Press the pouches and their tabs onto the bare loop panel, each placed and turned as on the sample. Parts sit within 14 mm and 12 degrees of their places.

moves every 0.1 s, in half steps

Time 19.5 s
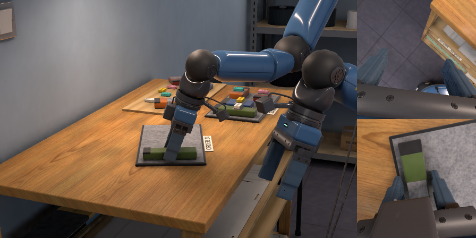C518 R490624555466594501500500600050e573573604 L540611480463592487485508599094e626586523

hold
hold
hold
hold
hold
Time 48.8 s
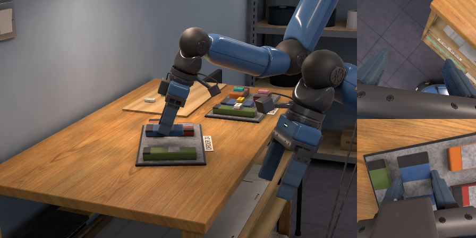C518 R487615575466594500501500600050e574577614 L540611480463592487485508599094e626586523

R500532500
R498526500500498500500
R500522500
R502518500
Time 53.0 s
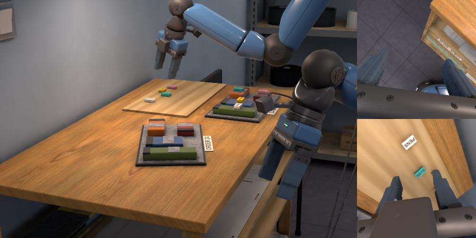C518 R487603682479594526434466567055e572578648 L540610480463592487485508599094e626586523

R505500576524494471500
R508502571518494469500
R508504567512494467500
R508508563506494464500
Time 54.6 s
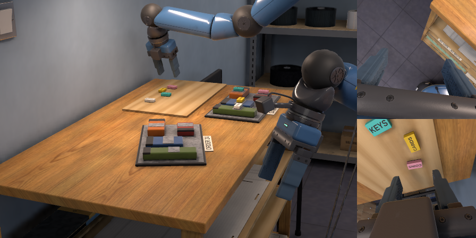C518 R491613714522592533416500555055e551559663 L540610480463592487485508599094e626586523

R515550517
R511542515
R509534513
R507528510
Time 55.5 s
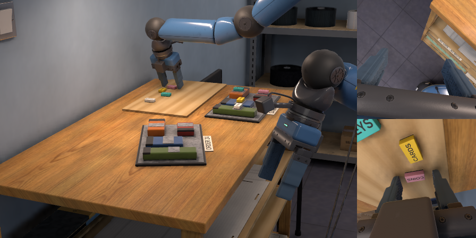C518 R493623718522592533417500555055e553560665 L540610480463592487485508599094e626586523

hold
hold
hold
hold
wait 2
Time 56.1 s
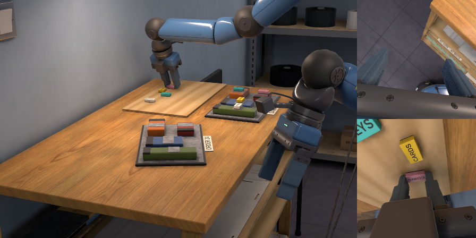C518 R493623718522592533417500555031e553560665 L540610480463592487485508599094e626586523

R502470496502502504500
R501442492503506508500
R499440492507512514500
R498452494511518523500
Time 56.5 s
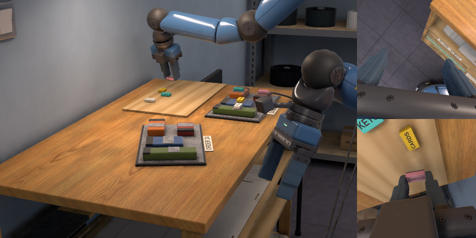C518 R493615717518592534418495558031e556564663 L540610480463592487485508599094e626586523

R497462492510520529500
R497468488506518532500
R497472484502518532500
R497476480498518532500
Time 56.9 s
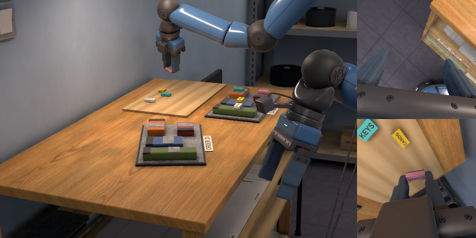C518 R492607714502592538431474568031e563571660 L540610480463592487485508599094e626586523

R496482474494518532500
R496486470490520531500
R498490464486520529500
R499496458484520527500
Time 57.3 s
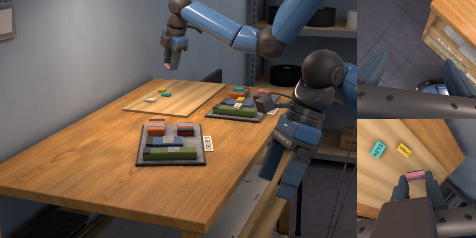C518 R492603708485593534450463578031e570576657 L540610480463592487485508599094e626586523

R499500450481522523500
R501500446479524519500
R502500444479526517500
R504500442479528513500
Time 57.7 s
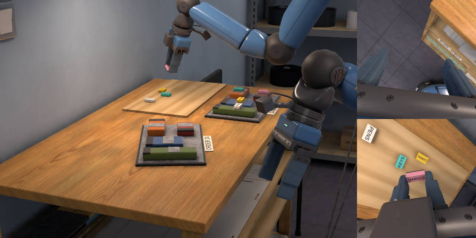C518 R492603695474594523474470592031e575579653 L540610480463592487485508599094e626586523

R504500440481530511500
R504500438481532509500
R504500438484532507500
R506500438484534507500
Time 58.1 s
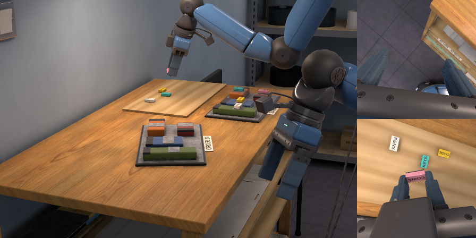C518 R493603682472595517499482598031e578581649 L540610480463592487485508599094e626586523

R506500438484534507500
R506500438482532507500
R504500438480532507500
R504500440480530507500
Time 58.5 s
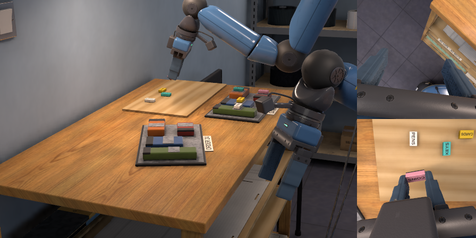C518 R494603668470595511524496597031e581583645 L540610480463592487485508599094e626586523

R504500442478528505500
R504500440476528504500
R504498440476530502500
R506500440478532501500
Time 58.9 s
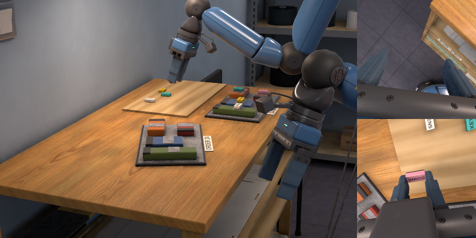C518 R494603655469595502545514588031e583584642 L540610480463592487485508599094e626586523

R506500438480532499500
R506500438482532499500
R506498438482534499500
R504498438480532499500
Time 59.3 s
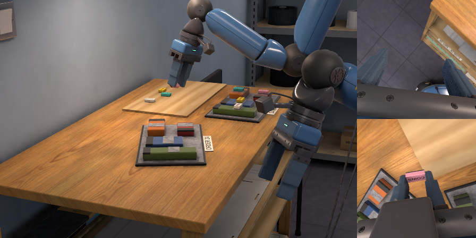C518 R496603643469595497563523574031e585585639 L540610480463592487485508599094e626586523

R504500440478530497500
R506500440476530496500
R506500442474528494500
R506500444472526492500
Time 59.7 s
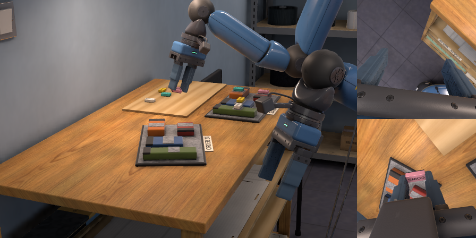C518 R497603629470595488579532552031e585585637 L540610480463592487485508599094e626586523

R505500448473524488500
R507502450475522486500
R507506452475522482500
R507508454477520479500
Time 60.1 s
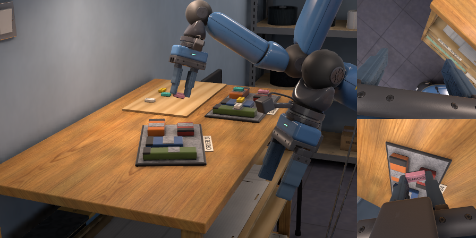C518 R498604616476593473591531527031e584584636 L540610480463592487485508599094e626586523

R507508456480520475500
R509510456482520473500
R509512458488518471500
R509514460492518471500
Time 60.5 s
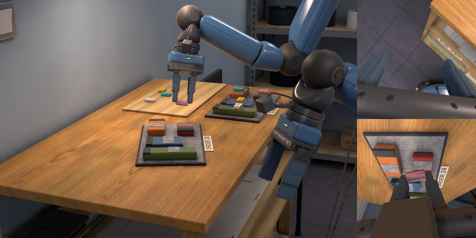C518 R500607607491592463599514510031e579582634 L540610480463592487485508599094e626586523

R508514466494518476500
R506512474497514482500
R503506486
R502500496500502498500
